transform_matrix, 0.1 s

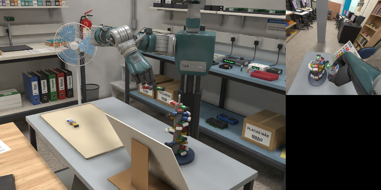R 584 -98 1138, -21 36 -91, 86 51 1, 13, tips 15 27 124, 15 65 125, 7 45 63, -10 43 56, -22 42 51. Base. Camera 1581 106 1457, -92 -22 -33, -24 97 2
matrix: -0.470 0.857 -0.209 0.584 0.778 0.515 0.359 -0.098 0.416 0.006 -0.909 1.138; gripper: 0.013; thumb: 0.015 0.027 0.124; index: 0.015 0.065 0.125; middle: 0.007 0.045 0.063; ring: -0.010 0.043 0.056; little: -0.022 0.042 0.051
base: 0.000 0.000 0.000

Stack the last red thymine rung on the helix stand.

matrix: -0.496 0.841 -0.216 0.590 0.760 0.541 0.361 -0.037 0.420 0.015 -0.907 1.149; gripper: 0.000; thumb: 0.016 0.040 0.121; index: 0.017 0.054 0.122; ring: -0.011 0.044 0.055; little: -0.021 0.041 0.052
